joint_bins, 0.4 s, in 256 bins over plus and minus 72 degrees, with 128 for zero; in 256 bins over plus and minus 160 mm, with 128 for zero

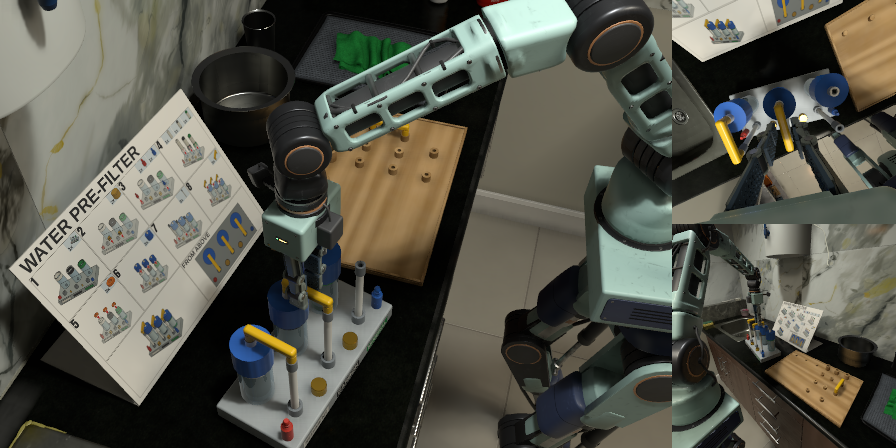R joints -37 33 -14 82 8 66 43, 521 257 211, 0 -1 -100, -35 -94 1, 26. Torso joints 405. Base. Camera 370 883 1082, 11 -65 -75, -98 -17 0

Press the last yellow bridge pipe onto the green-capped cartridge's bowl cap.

131 121 127 131 126 132 124 49 128 128 128 128
